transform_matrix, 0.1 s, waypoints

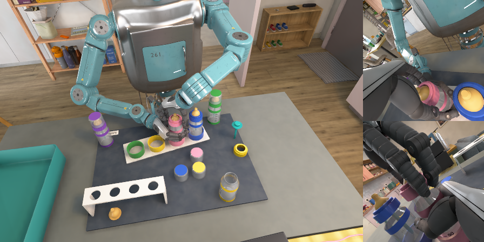R 495 0 70, 18 97 -15, 98 -19 0, 3, tips 14 29 120, 18 54 121, 5 41 116. L 483 -42 135, 1 1 -100, 70 71 1, 61, tips 15 -8 124, 21 -84 125, 4 -84 125. Base. Camera 1061 -136 734, -68 14 -72, 25 97 -5
right matrix: 0.027 0.982 0.184 0.495 0.152 -0.186 0.971 0.000 0.988 0.002 -0.155 0.070; gripper: 0.003; thumb: 0.014 0.029 0.120; index: 0.018 0.054 0.121; middle: 0.005 0.041 0.116
left matrix: -0.710 0.705 0.007 0.483 0.705 0.710 0.012 -0.042 0.004 0.014 -1.000 0.135; gripper: 0.061; thumb: 0.015 -0.008 0.124; index: 0.021 -0.084 0.125; middle: 0.004 -0.084 0.125
base: 0.000 0.000 0.000

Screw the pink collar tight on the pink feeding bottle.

right matrix: 0.031 0.982 0.186 0.495 0.153 -0.189 0.970 -0.001 0.988 -0.002 -0.156 0.069; gripper: 0.000; thumb: 0.018 0.059 0.109; index: 0.019 0.038 0.115; middle: 0.005 0.036 0.113
left matrix: -0.999 -0.047 -0.002 0.484 -0.047 0.999 0.008 -0.042 0.002 0.008 -1.000 0.135; thumb: 0.015 -0.009 0.124; middle: 0.004 -0.085 0.125
